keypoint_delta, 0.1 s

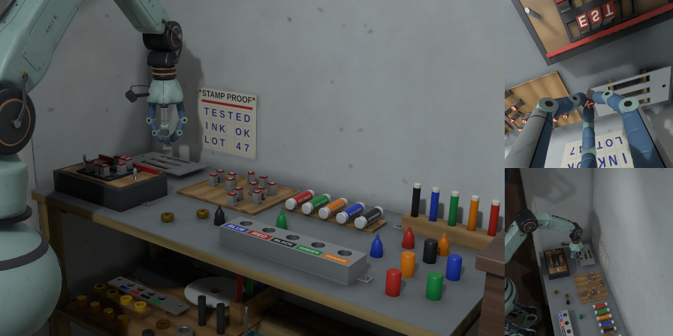R -211 394 1535, 1 100 2, -5 -2 100, 13, tips 0 -13 146, 13 7 146, -13 7 146. Base. Camera 517, 0 29 96, 100 -1 0

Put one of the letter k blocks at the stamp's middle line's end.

R431500480505500513493501484t500510495i486493492m514493492 B500500500
